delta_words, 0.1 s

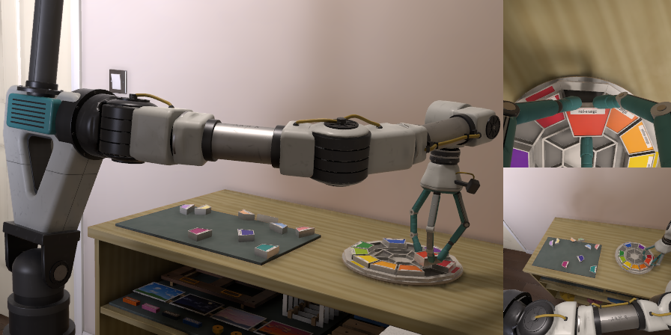R 406 435 1320, -1 100 0, -100 -1 -1, 34, tips 0 -14 199, 13 7 199, -36 20 199. Base. Camera 494, 1 19 98, 100 -4 0

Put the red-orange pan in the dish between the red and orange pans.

R right 9 down 3 near 4 cw 3 tipright 1 close 15t500502500i498500500m507495499 B500500500
